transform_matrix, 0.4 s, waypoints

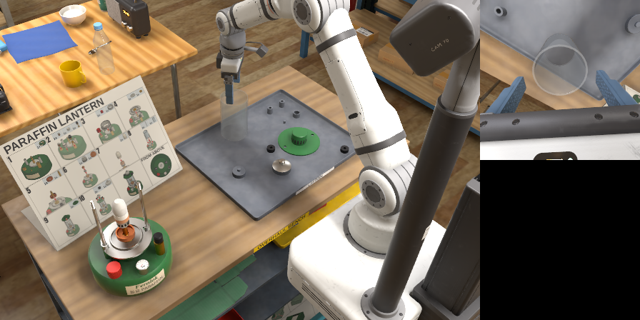R 662 -40 174, -1 0 -100, -66 75 1, 100. Base. Camera -321 721 1074, 56 -45 -69, -63 -78 0
matrix: -0.751 -0.660 -0.009 0.662 -0.660 0.751 0.004 -0.040 0.005 0.009 -1.000 0.174; gripper: 0.100
base: 0.000 0.000 0.000

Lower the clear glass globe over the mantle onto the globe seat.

matrix: -0.751 -0.660 -0.009 0.660 -0.660 0.751 0.003 -0.041 0.005 0.009 -1.000 0.111
